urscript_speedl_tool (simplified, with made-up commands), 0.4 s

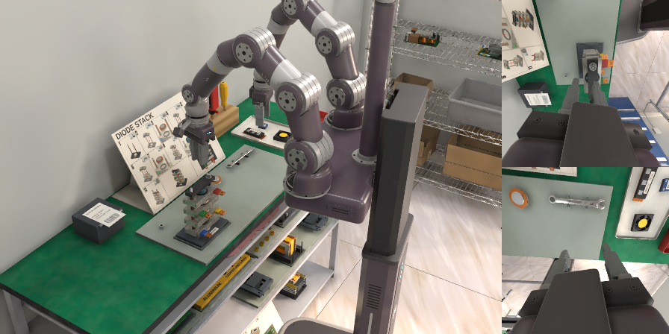R 40 1121 2017, 0 100 1, 30 -1 95, 63. L -157 1055 1650, 0 100 0, 70 0 -71, 25. Base. Camera 1324, 0 55 83, 100 0 0

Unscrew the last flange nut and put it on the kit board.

right: speedl(in_tool([0.000, 0.000, 0.000, 0.00, 0.00, 0.00]), a=5)
right: rq_move(85)
left: speedl(in_tool([0.044, 0.029, 0.044, -0.01, 0.00, 1.45]), a=5)
left: rq_move(187)
set_base([0.000, 0.000, 0.000])
